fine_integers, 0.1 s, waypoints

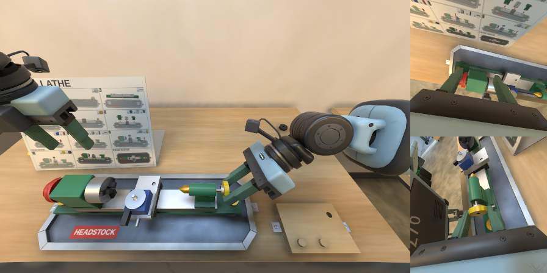R 327 -54 128, -24 71 -66, 94 0 -34, 38. L 396 297 212, 1 0 -100, 1 -100 0, 69. Base. Head 0 46. Camera 198 0 440, 69 0 -72, 0 -100 0
32713,-5379,12757,-17629,-15194,-3955,3787,39576,29722,21200,-31414,-117,-191,6870,0,0,0,7,8085

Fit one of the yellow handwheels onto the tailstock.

33061,-5389,12766,-17625,-15176,-3988,2790,39649,29804,21154,-31475,-53,-166,6870,5,-13,-3,-91,8085
